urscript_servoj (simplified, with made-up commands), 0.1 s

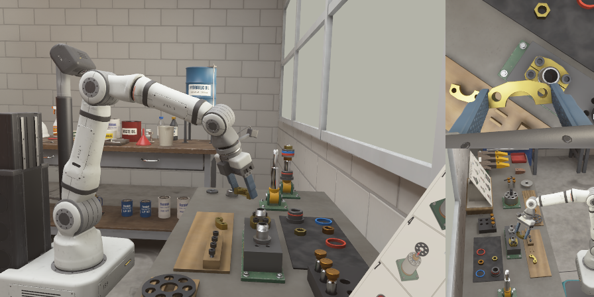R joints 8 9 100 23 58 -63, 582 4 153, 29 30 -91, 70 -71 -1, 72. Torso joints 277. Base. Camera 679 -957 397, -16 98 -13, 99 17 2
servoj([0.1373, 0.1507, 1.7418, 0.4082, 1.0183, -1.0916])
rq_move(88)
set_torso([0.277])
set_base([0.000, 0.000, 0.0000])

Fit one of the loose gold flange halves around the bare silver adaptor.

servoj([0.1894, 0.2040, 1.6734, 0.3355, 0.9474, -0.8247])
rq_move(115)
set_base([0.000, 0.000, -0.0001])
